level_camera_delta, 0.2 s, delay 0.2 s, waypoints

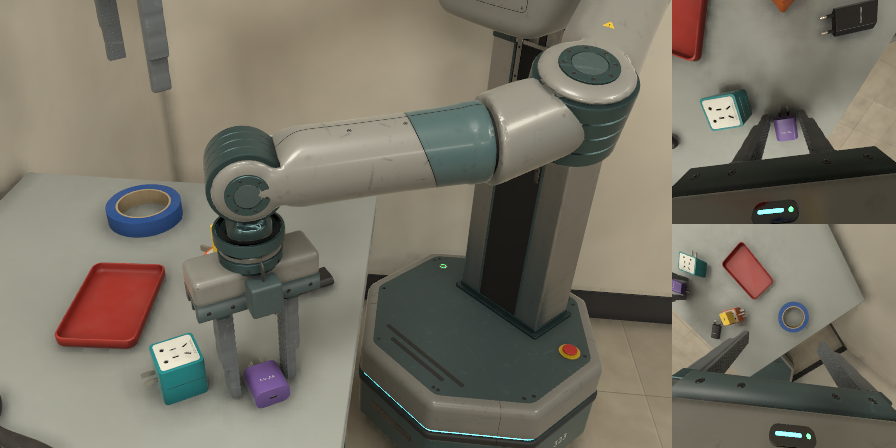R -262 336 865, 0 100 0, -61 0 79, 128. L -84 572 543, 0 100 1, 90 0 43, 54. Camera 588, 0 56 83, 100 0 0

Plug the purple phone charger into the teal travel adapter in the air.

R500500500500500500500 L500500500500500500497
